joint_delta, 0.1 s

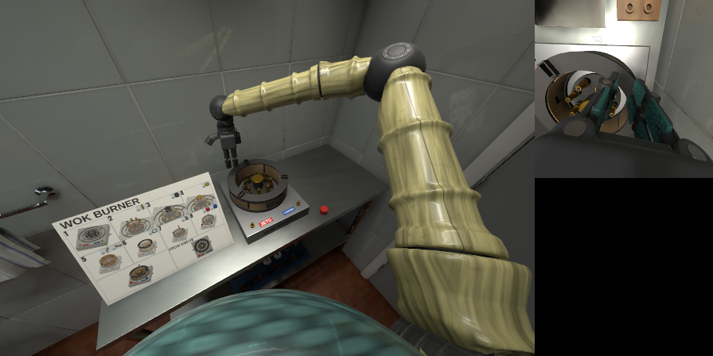R joints 115 19 62 94 -66 -71 -30, 755 44 198, 0 0 -100, 100 9 0, 24. Torso joints 676. Base. Camera 132 -13 679, 72 -11 -69, -16 -99 0

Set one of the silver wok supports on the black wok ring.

R497501504500496497476500 B500500500
